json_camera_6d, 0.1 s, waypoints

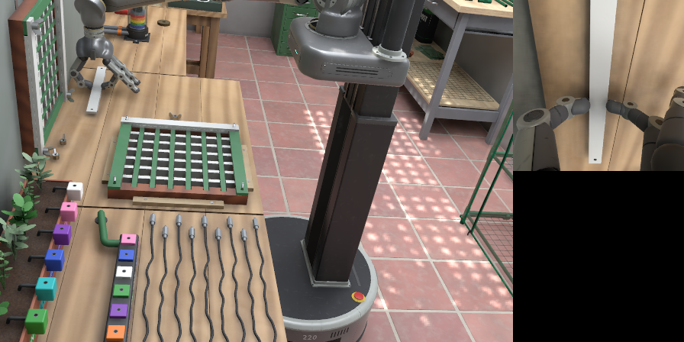R -517 -271 1790, -10 83 54, 99 1 17, 24, tips 0 -25 158, 30 124 157, 0 22 160, -30 125 157. Base. Camera 1600, 13 -83 -54
{"arm": {"position": [-0.517, -0.271, 1.790], "rotation": [-0.133, -0.550, 0.824, 0.986, 0.012, 0.167], "gripper": 0.024, "thumb": [0.000, -0.025, 0.158], "index": [0.030, 0.124, 0.157], "middle": [0.000, 0.022, 0.160], "ring": [-0.030, 0.125, 0.157]}, "base": [0.000, 0.000, 0.000]}

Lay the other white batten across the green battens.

{"arm": {"position": [-0.517, -0.271, 1.790], "rotation": [-0.144, -0.557, 0.818, 0.984, 0.005, 0.177], "gripper": 0.021, "thumb": [0.000, -0.024, 0.158], "index": [0.030, 0.124, 0.158], "middle": [0.000, 0.019, 0.160], "ring": [-0.030, 0.123, 0.159]}, "base": [0.000, 0.000, 0.000]}
